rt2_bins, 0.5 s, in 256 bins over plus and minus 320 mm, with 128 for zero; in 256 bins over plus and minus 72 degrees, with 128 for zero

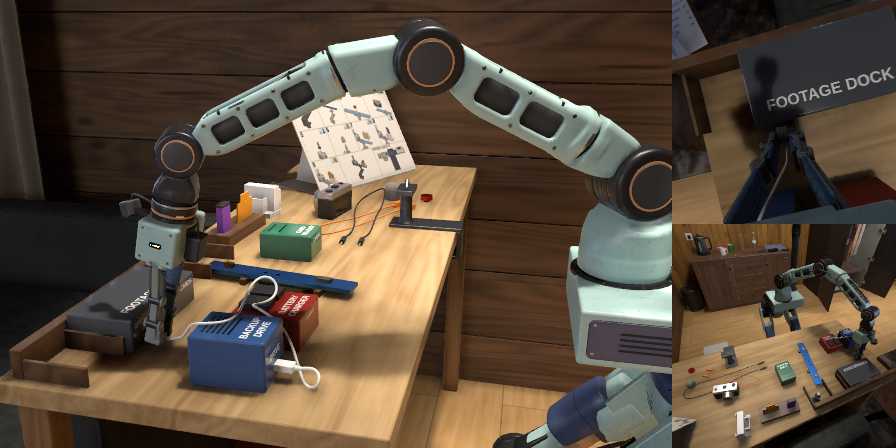R 700 201 35, 21 -1 -98, 0 -100 1, 17. Base. Camera 201 1081 506, 24 -92 -30, -97 -25 -1

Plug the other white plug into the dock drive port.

0 132 128 128 128 132 128 239 128 128 128
